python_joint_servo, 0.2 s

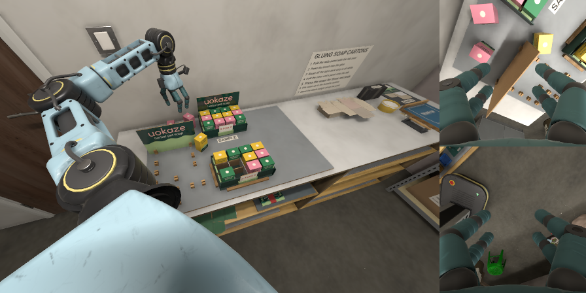R joints 76 85 -66 113 -87 100 -89, 403 -390 238, 0 0 -100, 45 -89 0, 58, tips 19 -37 131, 19 37 131, -19 38 131, -19 -37 131. L joints 94 94 -82 91 -89 101 -90, 377 552 251, 0 -1 -100, 5 -100 1, 59, tips 18 38 131, 19 -37 131, -19 -38 131, -19 38 131. Torso joints 718. Base. Head 43 50. Camera 108 53 614, 47 44 -77, 68 -73 0
right.servo_j([1.330, 1.475, -1.152, 1.964, -1.520, 1.740, -1.545])
right.gripper.move(0.058)
right.move_thumb(0.019, -0.037, 0.131)
right.move_index(0.019, 0.037, 0.131)
right.move_middle(-0.019, 0.038, 0.131)
right.move_ring(-0.019, -0.037, 0.131)
left.servo_j([1.641, 1.641, -1.437, 1.590, -1.557, 1.771, -1.566])
left.gripper.move(0.059)
left.move_thumb(0.018, 0.038, 0.131)
left.move_index(0.019, -0.037, 0.131)
left.move_middle(-0.019, -0.038, 0.131)
left.move_ring(-0.019, 0.038, 0.131)
torso.move(0.718)
base.move(0.000, 0.000, 0.000)
head.move(0.752, 0.874)

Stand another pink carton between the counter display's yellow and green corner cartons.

right.move_thumb(0.019, -0.038, 0.131)
right.move_index(0.019, 0.038, 0.131)
right.move_ring(-0.019, -0.038, 0.131)
left.servo_j([1.625, 1.636, -1.427, 1.453, -1.596, 1.761, -1.484])
left.move_thumb(0.018, 0.037, 0.131)
left.move_index(0.019, -0.038, 0.131)
left.move_ring(-0.019, 0.037, 0.131)
head.move(0.751, 0.874)
